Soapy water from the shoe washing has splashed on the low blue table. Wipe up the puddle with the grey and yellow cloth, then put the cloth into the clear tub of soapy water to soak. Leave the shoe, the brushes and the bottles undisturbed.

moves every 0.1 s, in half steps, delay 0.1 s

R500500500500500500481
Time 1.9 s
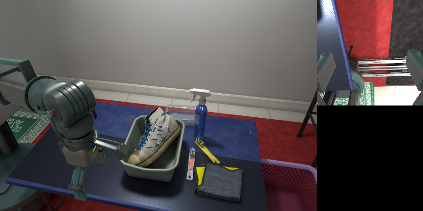C536 R457624348500600500478500403096e437573363

R512504509
R529512522
R554522540
R579532557
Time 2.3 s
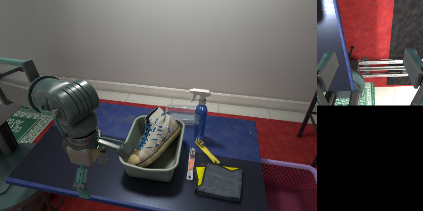C536 R459625350500600500478500403085e439573364

R598538569
R607540577
R612542579
R613542581
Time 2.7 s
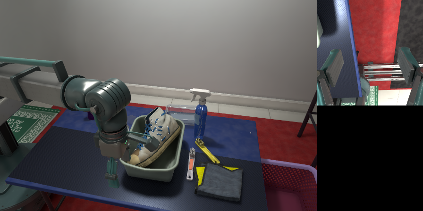C536 R474631360500600500478500403077e451578372

R614542583
R614542583
R614544583
R613544581
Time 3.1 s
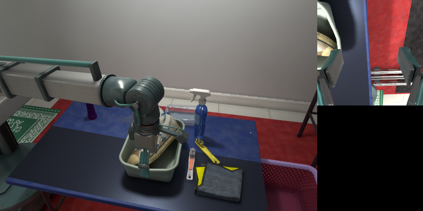C536 R495639375500600500478500403077e472585386

R613544581
R613544581
R612542584
R613542581
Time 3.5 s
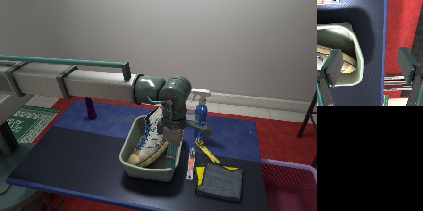C536 R510645386500600500478500403077e485590394

R611544582
R608542579
R594536569
R577530556
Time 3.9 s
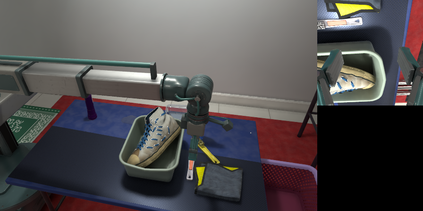C536 R528652399500600500478500403077e502595405

R551520537
hold
hold
hold
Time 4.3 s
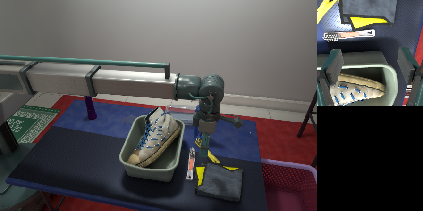C536 R536655405500600500478500403077e512599411

hold
R502502499
R510516499
R522536497
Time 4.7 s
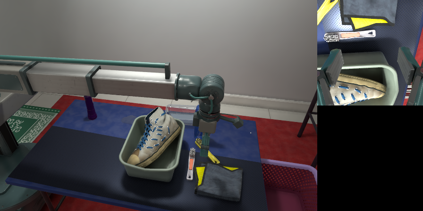C536 R536655405500600500478500403077e512599411

R540562492
R552582490
R562598489
R566604488
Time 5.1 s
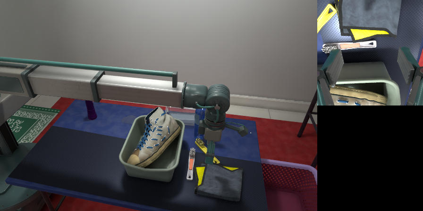C536 R543665404500600500478500403077e517606410

R564610488
R557608488
R542602492
R526590495
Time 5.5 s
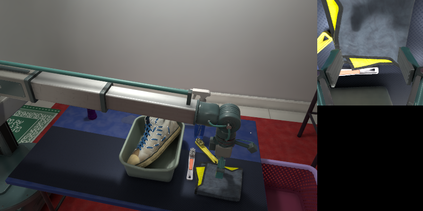C536 R552682402500600500478500403077e527621408

R512574498
R504558501
R502546499
R500536500
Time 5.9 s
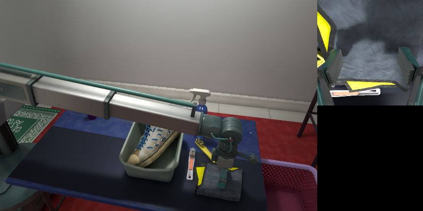C536 R555694402500600500478500403077e531633408

R500524500
R500514500
hold
hold
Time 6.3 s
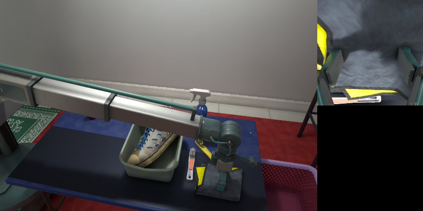C536 R555697402500600500478500403077e531637408

hold
R500504500500500500460
R500500500500500500490
R500496500500500500490
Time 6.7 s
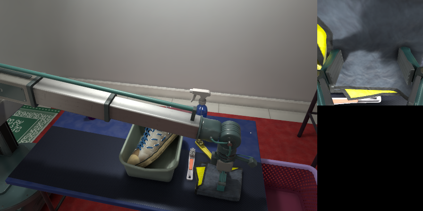C536 R555697402500600500478500403077e531637408

R500494500500500500490
R500496500500500500490
R500498500500500500490
R500500500500500500490
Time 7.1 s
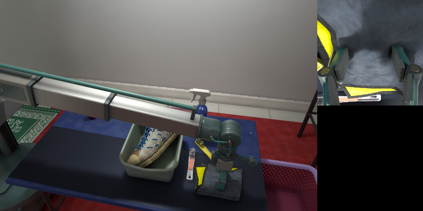C536 R555696402500600500478500403058e531636408

R500500500501500502490
R500502500501500502490
R500502500500500500490
R500502500500500500490
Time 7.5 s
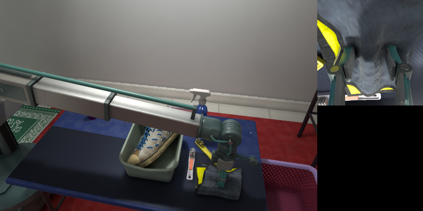C536 R555696402500600500478500403041e531636408

R500504500500500500490
R500504500500500500490
R500504500500500500490
R500504500500500500490
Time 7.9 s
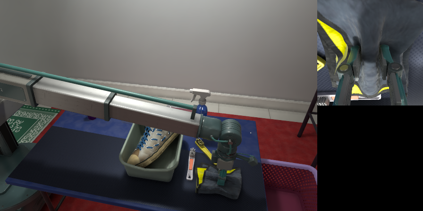C536 R555695402500600500478500403023e531635408

R500504500500500500490
R500504500500500500491
R500504500500500500493
R500504500500500500493
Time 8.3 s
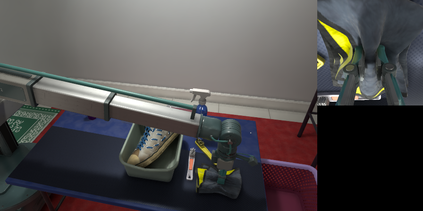C536 R555695402500600500478500403013e531635408

R500504500500500500493
R500504500500500500494
hold
hold
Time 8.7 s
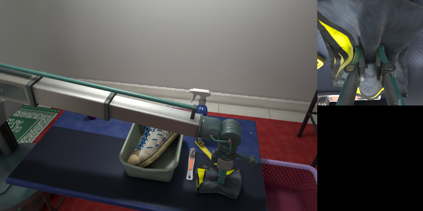C536 R555695402500600499478499403013e531635408

R498486501
R498464501
R498440501
R498420501
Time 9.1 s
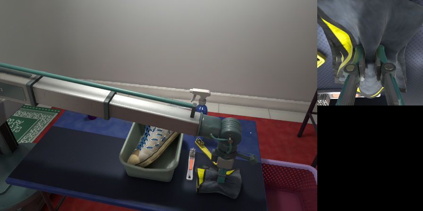C536 R555693402500600499478499403013e530634408

R498396501
R496376501
R496362501
R494356502
